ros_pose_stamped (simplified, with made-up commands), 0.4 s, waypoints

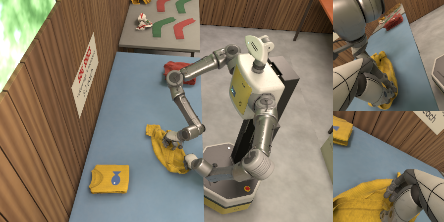R 543 81 61, 0 0 -100, 69 -73 0, 28, tips 15 29 134, 25 73 135, 7 73 135, -11 74 131. L 462 259 83, 1 -6 -100, -14 99 -7, 0, tips 19 -50 133, 28 -56 136, 5 -40 129, -11 -51 131. Base. Camera 877 1109 1590, -19 -64 -74, -97 23 4
right_pose: {position: {x: 0.5425, y: 0.0806, z: 0.0609}, orientation: {x: 0.930, y: 0.369, z: 0.001, w: 0.001}}
right_gripper: {position: 0.0281}
right_thumb: {thumb_x: 0.0150, thumb_y: 0.0288, thumb_z: 0.1343}
right_index: {index_x: 0.0248, index_y: 0.0730, index_z: 0.1353}
right_middle: {middle_x: 0.0065, middle_y: 0.0732, middle_z: 0.1353}
right_ring: {ring_x: -0.0114, ring_y: 0.0739, ring_z: 0.1314}
left_pose: {position: {x: 0.4616, y: 0.2587, z: 0.0828}, orientation: {x: -0.072, y: 0.997, z: -0.033, w: 0.002}}
left_gripper: {position: 0.0000}
left_thumb: {thumb_x: 0.0185, thumb_y: -0.0498, thumb_z: 0.1327}
left_index: {index_x: 0.0275, index_y: -0.0561, index_z: 0.1364}
left_middle: {middle_x: 0.0054, middle_y: -0.0404, middle_z: 0.1295}
left_ring: {ring_x: -0.0115, ring_y: -0.0515, ring_z: 0.1314}
base: {forward: 0.0000, left: 0.0000, turn_left: 0.000}

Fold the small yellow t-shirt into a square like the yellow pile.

right_pose: {position: {x: 0.5428, y: 0.0808, z: 0.0445}, orientation: {x: 0.929, y: 0.370, z: 0.002, w: 0.000}}
right_gripper: {position: 0.0285}
right_thumb: {thumb_x: 0.0148, thumb_y: 0.0288, thumb_z: 0.1343}
right_index: {index_x: 0.0249, index_y: 0.0731, index_z: 0.1355}
right_ring: {ring_x: -0.0115, ring_y: 0.0743, ring_z: 0.1314}
left_pose: {position: {x: 0.4615, y: 0.2590, z: 0.0827}, orientation: {x: -0.071, y: 0.997, z: -0.033, w: 0.001}}
left_thumb: {thumb_x: 0.0242, thumb_y: -0.0890, thumb_z: 0.1074}
left_index: {index_x: 0.0169, index_y: -0.0259, index_z: 0.1199}
left_middle: {middle_x: 0.0055, middle_y: -0.0377, middle_z: 0.1276}
left_ring: {ring_x: -0.0115, ring_y: -0.0520, ring_z: 0.1314}
base: {forward: 0.0000, left: 0.0001, turn_left: 0.000}
